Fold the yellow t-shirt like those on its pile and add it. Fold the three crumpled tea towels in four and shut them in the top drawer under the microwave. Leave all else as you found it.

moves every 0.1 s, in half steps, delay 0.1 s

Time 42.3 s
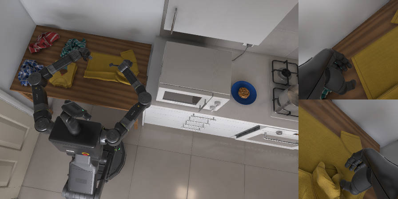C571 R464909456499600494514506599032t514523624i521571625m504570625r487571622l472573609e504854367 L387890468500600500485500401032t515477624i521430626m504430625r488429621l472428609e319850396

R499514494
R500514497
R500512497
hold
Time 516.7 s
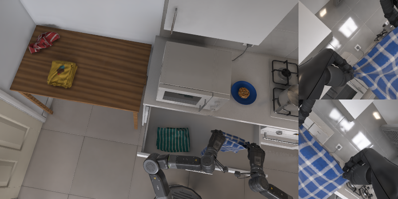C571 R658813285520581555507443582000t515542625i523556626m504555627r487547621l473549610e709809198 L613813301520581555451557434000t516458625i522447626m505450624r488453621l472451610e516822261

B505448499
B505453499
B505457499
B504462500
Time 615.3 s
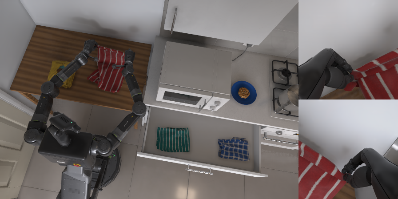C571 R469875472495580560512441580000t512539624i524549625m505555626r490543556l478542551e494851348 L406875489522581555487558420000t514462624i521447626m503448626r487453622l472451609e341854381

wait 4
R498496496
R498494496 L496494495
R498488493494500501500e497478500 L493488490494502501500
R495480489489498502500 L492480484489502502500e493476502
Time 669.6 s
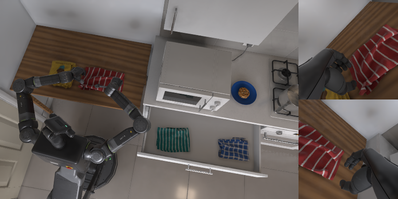C571 R451873399500600500519500598035t516522625i524572625m506572626r490540566l478539559e499823317 L388873417500600500464500407036t515478624i521428625m504428626r487427622l472425609e301842381

B514539427
B515541423
B516544419
B517545417
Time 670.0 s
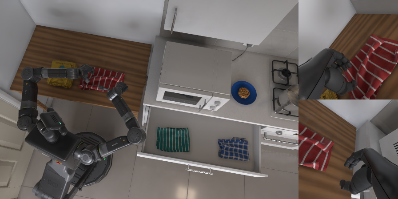C571 R461873390500600500539500592035t516522625i524572625m506572626r490540566l478539559e492823300 L404873421500600500445500416036t515478624i521428625m504428626r487427622l472425609e311842403

B517544417
B517543418
B516542421
B515540426
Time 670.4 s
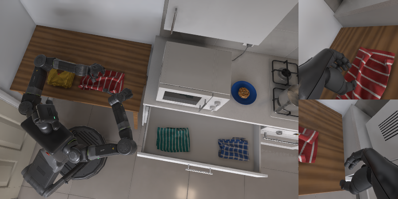C571 R470873379500600500560500580035t516522625i524572625m506572626r490540566l478539559e478823284 L421873422500600500427500431036t515478624i521428625m504428626r487427622l472425609e327842427

B513537432
B511533439
B509528447
R498498496 B508523458
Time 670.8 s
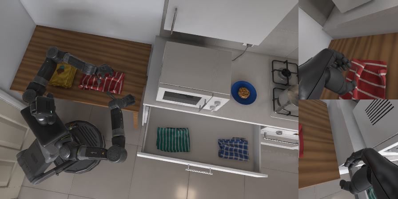C571 R475873368500600500574500567035t516522625i524572625m506572626r490540566l478539559e465823273 L435873420500600500415500447036t515478624i521428625m504428626r487427622l472425609e345842443

B506517468
B504511480
B502505491
hold
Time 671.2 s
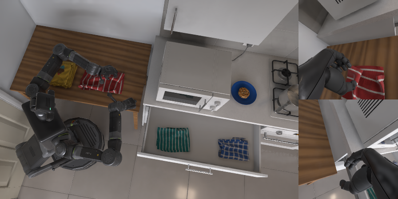C571 R477873363500600500579500561035t516522625i524572625m506572626r490540566l478539559e457823268 L442873418500600500411500454036t515478624i521428625m504428626r487427622l472425609e355842449

hold
hold
hold
hold
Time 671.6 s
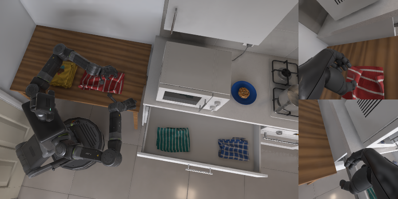C571 R477873363500600500579500561035t516522625i524572625m506572626r490540566l478539559e457823268 L442873418500600500411500454036t515478624i521428625m504428626r487427622l472425609e355842450

R487498511500502500500 L498502513500508500500
R477498521500506500500 L498506526500516500500
R468498531500508500500 L497512538500524500500
R464498536500508500500 L499518542501528498500
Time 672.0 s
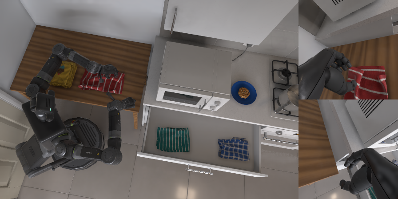C571 R474873366500600500581500559035t516522625i524572625m506572626r490540566l478539559e457822270 L442874421500600500408500460036t515478624i521428625m504428626r487427622l472425609e353843451

R459500539500508500500 L501524543500530497500
R455502541500510500500e496482559 L504530542498532499500
R451504543498512499500e493476564 L504536542500536500500
R451504543498514499500 L503540540500536500500
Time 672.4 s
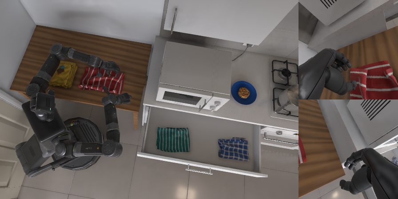C571 R466874374500600500585500553035t516522625i524572625m506572626r490540566l478539559e457820280 L442880430500600500402500482036t515478624i521428625m504428626r487427622l472425609e347848453

R450508545500518500500 L504544535501536498500
R451514541500520500500 L506552529500534497500
R454518539500520500500 L510554524500532497500
R457518535500518500500 L511554523501530498500
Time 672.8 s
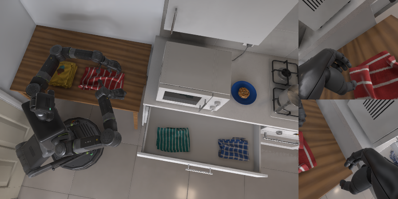C571 R456876383500600500591500542035t516522625i524572625m506572626r490540566l478539559e455816295 L444890437501600499400501507036t515478624i521428625m504428626r487427622l472425609e344855454

R462518529502516501500 L511550515501526498500
R468516524502514501500e485498548 L509544511501522498500
R482510511 L504524505e507510498
L502506501501504498500
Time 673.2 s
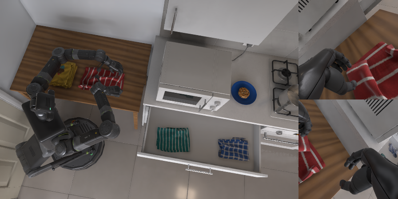C571 R449880390500600500595500532035t516522625i524572625m506572626r490540566l478539559e452816307 L446900441501600499403501524036t515478624i521428625m504428626r487427622l472425609e345861453

R500496497
hold
L500498497500500500500
hold
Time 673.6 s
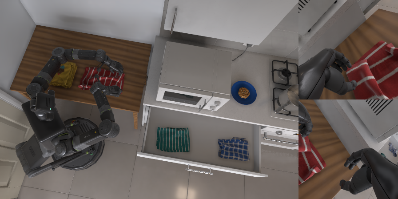C571 R448880390500600500595500532035t516522625i524572625m506572626r490540566l478539559e451816308 L446900441502600500403502525036t515478624i521428625m504428626r487427622l472425609e345861453

R500498497
R501498496
hold
hold
hold
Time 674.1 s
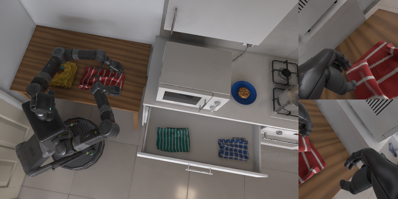C571 R448880390500600500595500532035t516522625i524572625m506572626r490540566l478539559e452816308 L446900441502600499403502525036t515478624i521428625m504428626r487427622l472425609e345861453

L503504492
L508512489500502500500
L512522487
L512526487500502500500
L508530489502502501500
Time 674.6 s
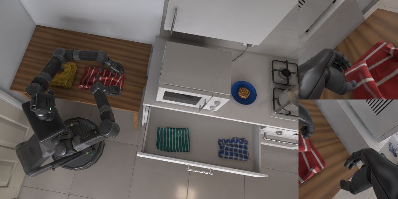C571 R448880390500600500595500532035t516522625i524572625m506572626r490540566l478539559e452816308 L448903440502600499403502526036t515478624i521428625m504428626r487427622l472425609e347862453

L505530494
L501530496
L500530497
L500526497
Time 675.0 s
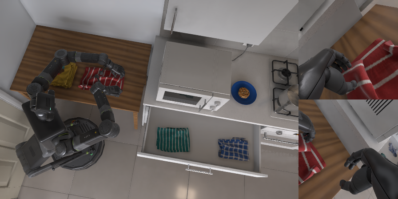C571 R449880390500600500595500532035t516522625i524572625m506572626r490540566l478539559e452816308 L449910438501600500404501527036t515478624i521428625m504428626r487427622l472425609e348865452

L500522497
hold
L498502499
hold
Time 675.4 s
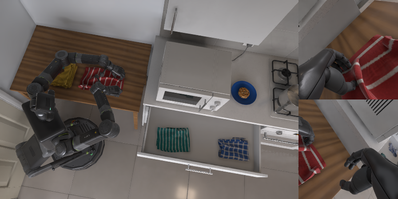C571 R448880390500600500595500532035t516522625i524572625m506572626r490540566l478539559e452816308 L449914438502600500404502527035t515479624i521428625m504428625r487427622l472425609e348868451

hold
L496500499t500495500i500504500m500505500r500506500l500505500
hold
L494502501i500504500m500505500r500506500l500505500
L493502500t500496500i500504500m500505500r500506500l500505500
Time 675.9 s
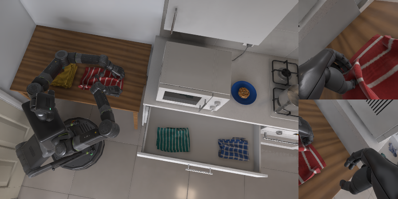C571 R448880390500600500595500532035t516522625i524572625m506572626r490540566l478539559e452816308 L449914438502600500404502527028t515475624i521431625m504432625r487433622l472429609e348868451

L493502500t500496500i500504500m500505500r500506500l500505500
L493502500t499496500i500504500m500505500r500506500l500506500
L493502500t499496500i500505500m500505500r500506500l500506500
L493502500t499495500i500505500m500505500r500506500l500506500
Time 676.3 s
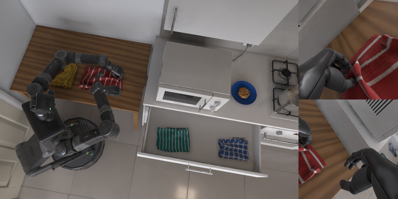C571 R448880390500600500595500532035t516522625i524572625m506572626r490540566l478539559e452816308 L448914439502600500404502527020t515471624i521435625m504438625r487440622l472436609e347868452

L493502500t500495500i500505500m500505500r500506500l500506500
L492502501t500495500i500506500m500505500r500506500l500506500
L492502501t500494500i500506500m500506500r500506499l501506500
L492502501t499494500i500507500m500506500r500506499l501506500
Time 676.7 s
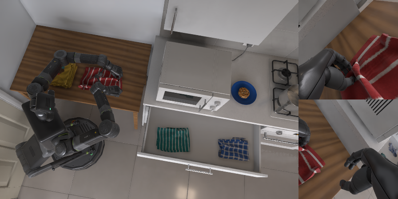C571 R448880390500600500595500532035t516522625i524572625m506572626r490540566l478539559e452816308 L447914439502600500404502527011t516467625i521440626m504443626r487447622l472444609e346868452

Lt499493499i500507499m500507499r500505500l500506500
L493504500i500508499m500508499l500505500
L490504500t499497499i500508499m500508499
Lt499489497i499506498m500503498
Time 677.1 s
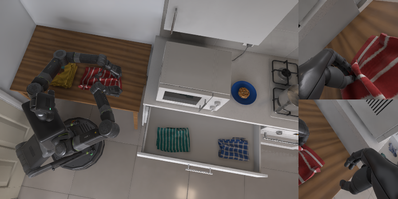C571 R448880390500600500595500532035t516522625i524572625m506572626r490540566l478539559e452816308 L446914439502600500404502527003t517465625i521446626m504449626r487453622l472450610e345868452

Lt501474490i498513494m501506496
Lt503461481i498520490m501510493
Lt504458478i499521489m501511494
hold
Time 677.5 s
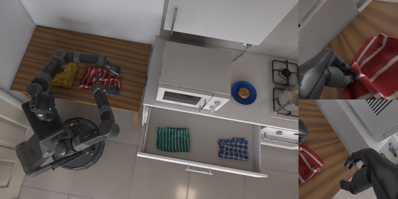C571 R448880390500600500595500532035t516522625i524572625m506572626r490540566l478539559e452816308 L445914439502600500404502527000t516463625i520447626m503450626r487453622l473451610e344868453

hold
hold
L497494498
L497484500
L499474502e503484502
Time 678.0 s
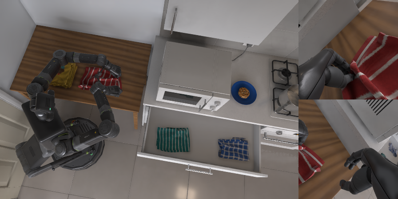C571 R448880390500600500595500532035t516522625i524572625m506572626r490540566l478539559e452816308 L445914439501600500404501527000t516461625i520445626m504449626r487453622l473451610e344867453

L500468503499500502500i499524489e506480502
L499466504
L498470506
L500472510502502501500
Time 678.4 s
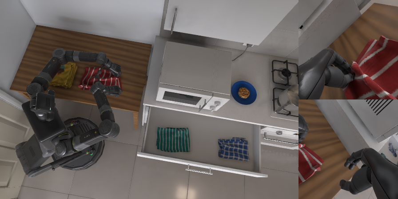C571 R448880390500600500595500532035t516522625i524572625m506572626r490540566l478539559e452816308 L445909440500600499404501527000t516461625i521446626m504449626r487453622l473451610e345864453

L502476514
L502478521
L503480527
L504486532500502500500
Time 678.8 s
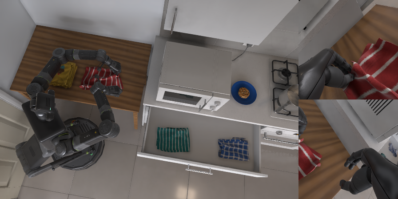C571 R449880390500600500595500532035t516522625i524572625m506572626r490540566l478539559e452816308 L445904444500600500404500528000t516461625i521446626m505449626r487453622l473451610e346862453

L504490532
L503496530500502500500
L503502527
L502510524500502500500
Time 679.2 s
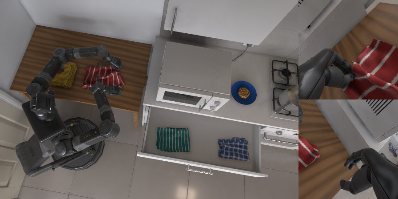C571 R449880390500600500595500532035t516522625i524572625m506572626r490540566l478539559e452816308 L446902451500600500404500529000t516461625i521446626m505449626r487453622l473451610e347862453

L502514521
L501514516
L502512511501502498500
L501506506
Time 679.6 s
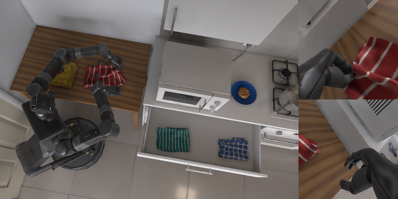C571 R448880390500600500595500532035t516522625i524572625m506572626r490540566l478539559e452816308 L447905456500600499404500530000t516461625i521446626m505449626r487453622l473451610e349863452

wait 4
L500498497
hold
hold
R505500506500496503500t499506500i500495500m500494500
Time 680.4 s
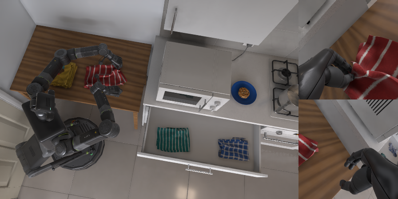C571 R448880390500600500595500532035t516522625i524572625m506572626r490540566l478539559e452816308 L447906457500600500405500530000t516461625i521446626m505449626r487453622l473451610e349864452

R511502518502494507500
R517504527506492509500i500495500m500494500
R519506531506490509500t500505500i500495500m500494500
R521508533505486511500t500505500i500495500m500494500
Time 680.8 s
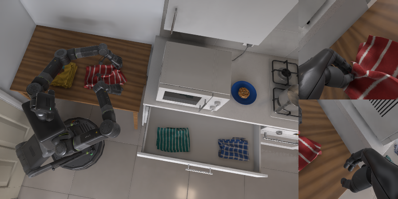C571 R451881394495600502593504536024t515527625i524566625m506566626r490540566l478539559e453818308 L447907457500600500405500530000t516461625i521446626m505449626r487453622l473451610e349864452

R521510535506486512500t500505500i500495500m500494500 L500496497
R522514538507486515500t500505500i500494500m500494500
R521516540508486516500t500505500i500495500m500494500
R521518540508484516500t500505500i500494500m500494500
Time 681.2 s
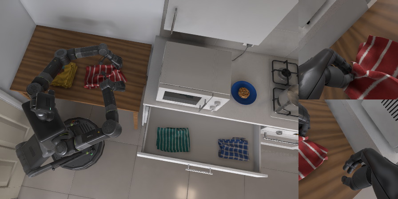C571 R455884403485599504588512546010t515533625i524560626m506558626r490540566l478539559e454824310 L447906457500600500405500530000t516461625i521446626m505449626r487453622l473451610e349863452

R522520541508484516500t500505500i500494500m500494500
R519522541508482516500t500505500i500494500m500495500e501536523
R517524542508482516500t500506500i500495500
R513524539508484516500t500505499i499496499m500497499
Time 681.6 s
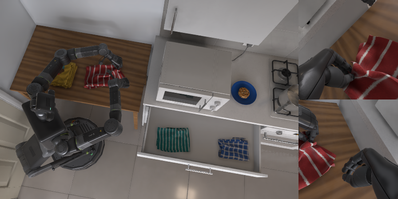C571 R459889412473596506580519557000t515539625i524553626m506551626r490540566l478539559e455832314 L447906457500600500405500530000t516461625i521446626m505449626r487453622l473451610e349863452

R511528540508486516500t501515494i498492497m499493496r500500498l501500499
R509528539506490509500t502519492i497490496m499491495r500500497l501500497
R504528538t502519492m499491495r500500497
R504530535t501511496i498494498m500495497r500500497l501500497
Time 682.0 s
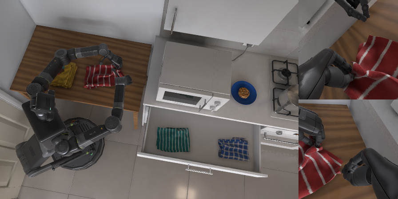C571 R461895421464593507573523565000t515544624i523550625m506550625r490540564l479539557e454841320 L447906457500600500405500530000t516461625i521446626m505449626r487453622l473451610e349863452

R504532532t500502499i500498499m500499499r500500497l501500498
R503532530t500501499i500499499m499500499r500500497l500500498
R503532527r500501498l500501499
R502530524t501503499
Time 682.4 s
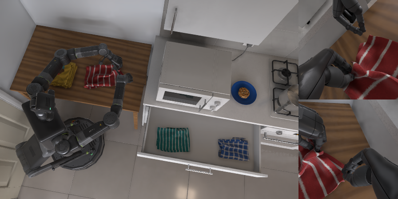C571 R462902428464593507573523565000t515542624i524551625m506551625r490540560l479539555e450846328 L447906457500600500405500530000t516461625i521446626m505449626r487453622l473451610e349863452

R502528521l500501500
R503524517i500498500m500498500r500501500
R502522514
R500512507
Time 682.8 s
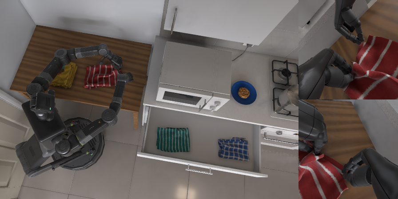C571 R463908432464593508573523565000t515542624i524551626m506551625r490541560l479541554e446851334 L447906457500600500405500530000t516461625i521446626m505449626r487453622l473451610e349863452

Rt500504499i499497499
hold
hold
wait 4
Rr499500501
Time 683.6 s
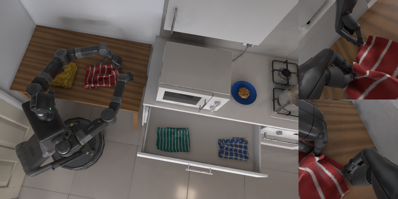C571 R463909433464593508573523565000t515542624i524550626m506550625r490541560l479541554e444852336 L447906457500600500405500530000t516461625i521446626m505449626r487453622l473451610e349863452

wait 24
R500500497
R500504497
R500510497
R500512497
R500514500
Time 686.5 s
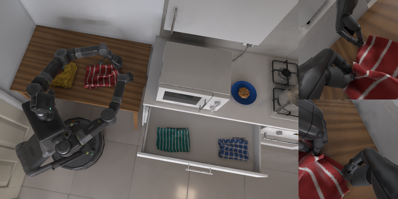C571 R463910433464593508573523565000t515542624i524550626m506550625r490541561l479541554e444853336 L447906457500600500405500530000t516461625i521446626m505449626r487453622l473451610e349863452

R500512500
R498510499
R500508497
Rt501510497i498495498m500493497l500499501
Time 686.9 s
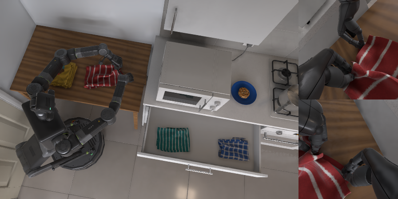C571 R463914434464593508573523565000t515542624i524550626m506550625r490541561l479541554e443855337 L447906457500600500405500530000t516461625i521446626m505449626r487453622l473451610e349863452

Rt503523490i496488495m499488494
Rt505535481i495483491m498483490r500501498l500500499 L500498497
Rt505535480i495482491m497483490l501501498
Rr500501497l501501498
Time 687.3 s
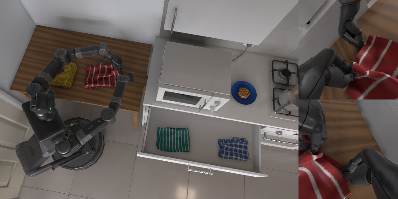C571 R463914434464593508573523565000t516544624i523550625m507547624r490541561l478540555e443856337 L447906457500600500405500530000t516461625i521446626m505449626r487453622l473451610e349863452

Rr500501497l500501498
Rl500501498
Rr500501498 Lt503467484i498520491m500511494
Lt501475490i499515494m500508496
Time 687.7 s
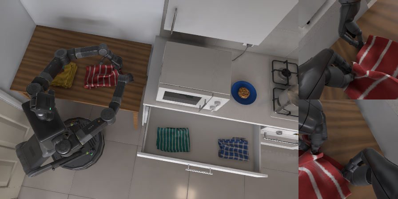C571 R463914434464593508573523565000t516545623i524549625m506546624r490543557l478541552e443856337 L447906457500600500405500530000t516461625i521446626m505449626r487453622l473451610e349863452

Rl500500499 Lt500481493i499512495m500507496
Lt499485495i498510496m501506497
Lt499488496i498509497m501505498
Lt499490497i498508497
Lt499491497i499507497m501504498
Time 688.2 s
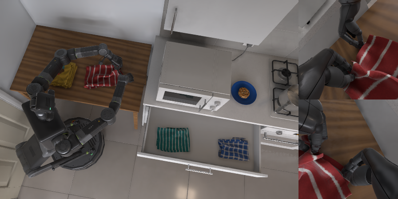C571 R463914434464593508573523565000t516545623i524549625m506546624r490543556l478542551e443856337 L447906457500600500405500530000t517462625i522445627m504448626r487453622l473451610e349863452

Lt499492498i499506498
Lt499493498
hold
Lt498494498i500506498
hold
R498498493
R497498488 Lm500503499
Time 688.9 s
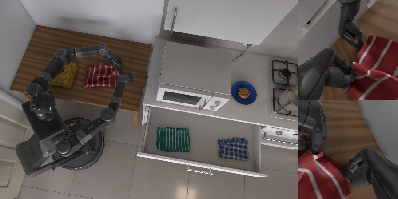C571 R463914434464593508573523565000t516545623i524549625m506546624r490543556l478542551e443856337 L447906457500600500405500530000t517463625i521446626m504449626r487453622l473451610e349863452

R496498482
R495498479 Li499505499
R494498478
R492498477
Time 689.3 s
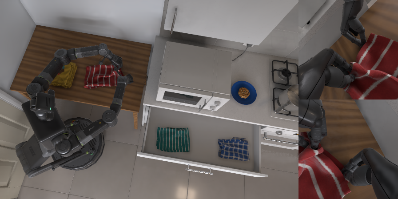C571 R462914431464593508573523565000t516545623i524549625m506546624r490543556l478542551e446855334 L447906457500600500405500530001t517463625i521446627m504449627r487453622l473451610e349863452

R493498475
R492498474
R493498472
R492498474
